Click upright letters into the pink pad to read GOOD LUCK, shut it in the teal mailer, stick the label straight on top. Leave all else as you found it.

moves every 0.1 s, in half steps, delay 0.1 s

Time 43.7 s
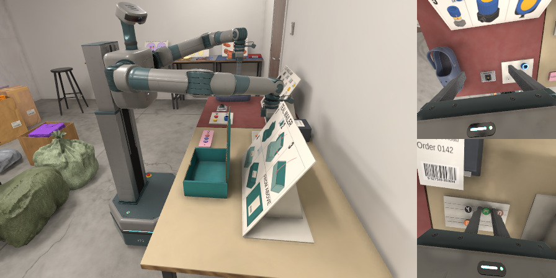C528 R570634496500600500485500401030e491552465 L547588620500600500490500401128e498532688

hold
hold
hold
R497498501501500498496
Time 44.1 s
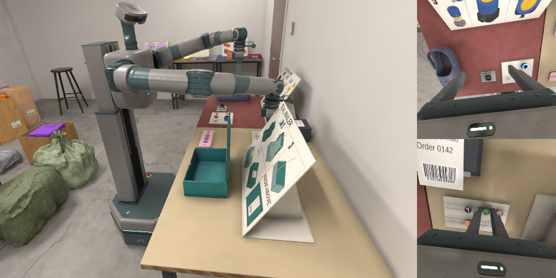C528 R570634496500600500485500401026e491552465 L547588620500600500490500401128e498532688

hold
R497498501500500500497
R497496501500500500500
hold
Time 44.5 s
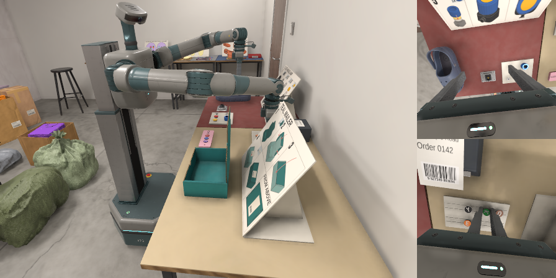C528 R570634496500600500485500401022e491552465 L547588620500600500490500401128e498532688

hold
R498498499500500500508
hold
hold
hold
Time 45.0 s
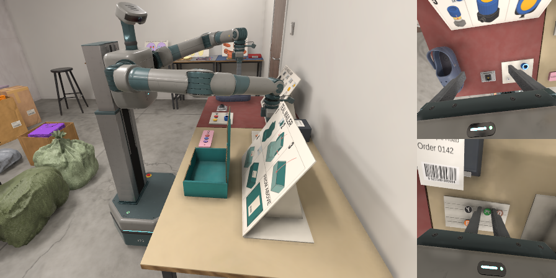C528 R570634496500600500485500401030e491552465 L547588620500600500490500401128e498532688

R497496501500500500505
R497486501
R497476501
R497474501
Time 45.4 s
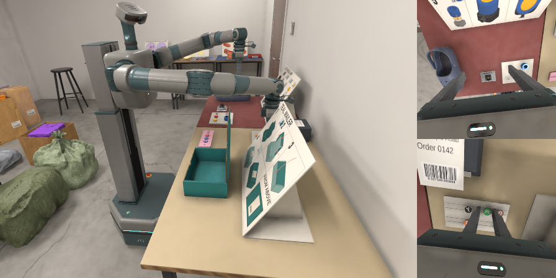C528 R570634496500600500485500401035e491551465 L547588620500600500490500401128e498532688

R497480498
hold
hold
hold
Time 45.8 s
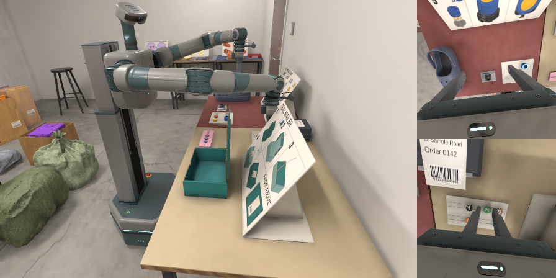C528 R570631496500600500485500401035e491550464 L547588620500600500490500401128e498532688

R495506497500500500495
R493514496
R494518494
R495518497
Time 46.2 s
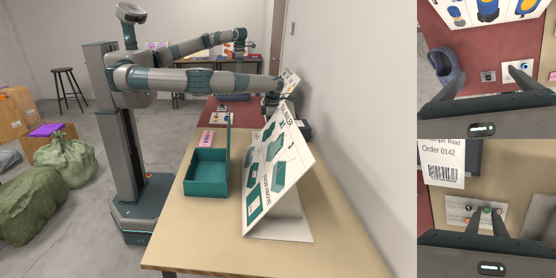C528 R570632496500600500485500401030e491551464 L547588620500600500490500401128e498532688

R497512498
hold
hold
hold
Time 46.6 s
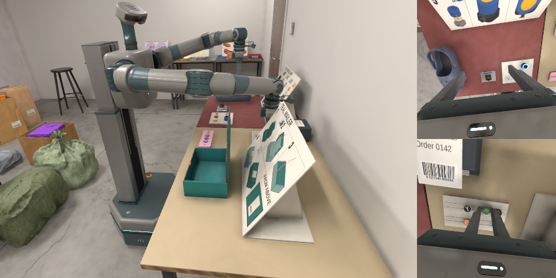C528 R569634496500600500485500401030e491552464 L547588620500600500490500401128e498532688

R497498501501500498496
R497496501
hold
R498496499500500500500
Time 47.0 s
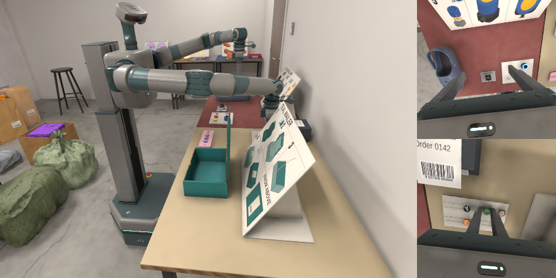C528 R569634495500600500485500401026e491552463 L547588620500600500490500401128e498532688

R497498501500500500497
hold
hold
R497498501500500500496
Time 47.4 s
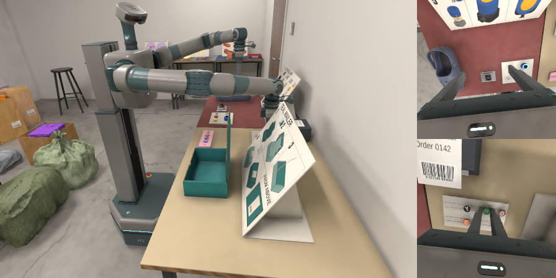C528 R569634496500600500485500401023e491552463 L547588620500600500490500401128e498532688

hold
hold
hold
R500476500500498500500
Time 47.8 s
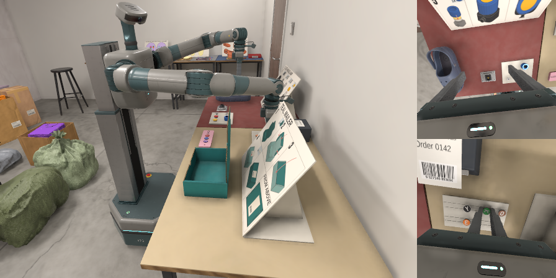C528 R569634496500600500485500401022e491552463 L547588620500600500490500401128e498532688

R494454499500490500500
R461442499500468500500
R419446497500444500500
R383460495500422500500
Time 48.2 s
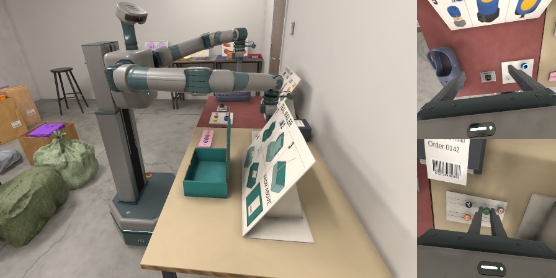C528 R565628496500600500498500400022e488548459 L547588620500600500490500401128e498532688

R362472494500412500500
R355484495501406503500e428482411
R352488495501406503500
R352492495501404503500
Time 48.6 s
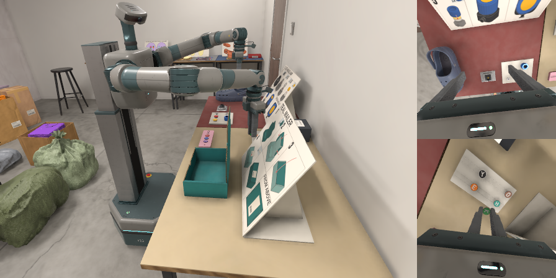C528 R544624495501600500545499411022e476544443 L547588620500600500490500401128e498532688

R352492495501404503500
R352496495501404503500
R352496495501404503500e429500440
R352496495499404502500
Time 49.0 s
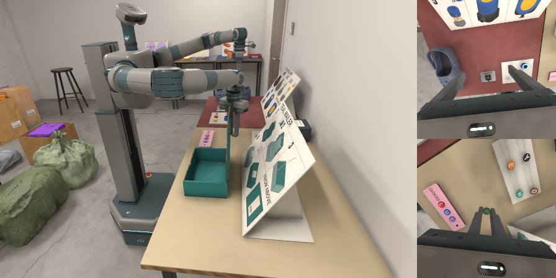C528 R522623494501600500583499444022e464544432 L547588620500600500490500401128e498532688

R354496496499406502500
R363498497498412503500
R380498496500422504500
R407494499501440503500
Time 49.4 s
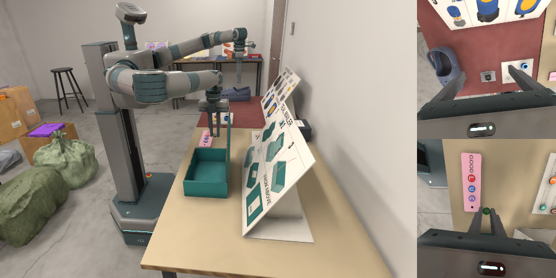C528 R501623493501600500599499489022e453544424 L547588620500600500490500401128e498532688

R434492499501458503500
R461494499499476502500
R481500500499488502500
hold
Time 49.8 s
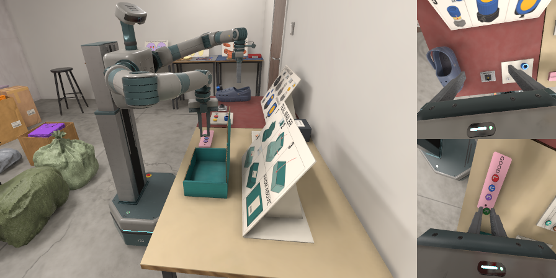C528 R493622493500600500600500507022e449545421 L547588620500600500490500401128e498532688

R496504502
hold
R497500501
hold
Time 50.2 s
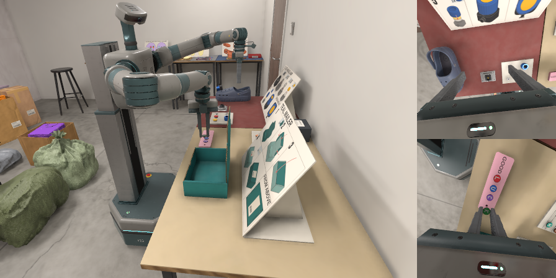C528 R492623493500600500600500508022e449545421 L547588620500600500490500401128e498532688

hold
R497516501e505500503
R498534503
R498550503500498500500
R499556502
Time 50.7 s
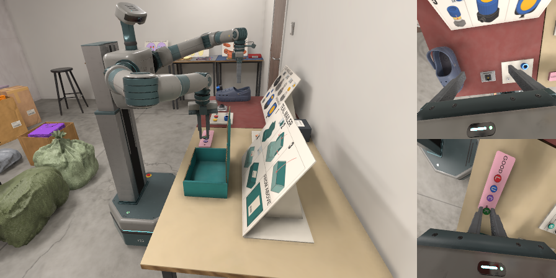C528 R492627493500600500600500508022e449546421 L547588620500600500490500401128e498532688

R499546502
R497534501
R497520501
R497512501
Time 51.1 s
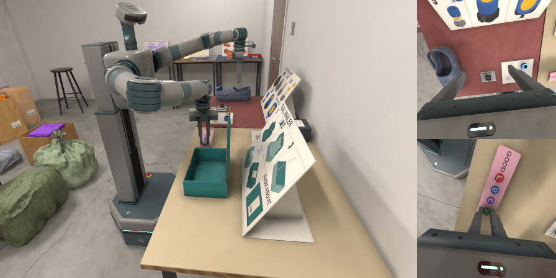C528 R492634493500600500600500509022e450549421 L547588620500600500490500401128e498532688

hold
hold
R499500502
hold
hold
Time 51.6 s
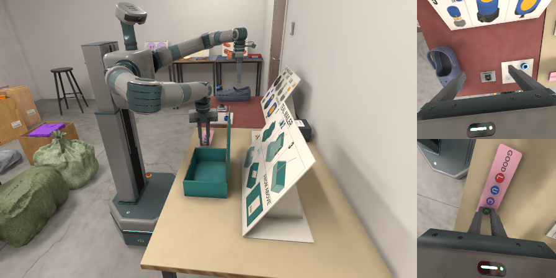C528 R492635493500600500600500509022e450550421 L547588620500600500490500401128e498532688

hold
hold
R499500502
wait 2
R499500502500500500510
R499500502500500500508
R499500502
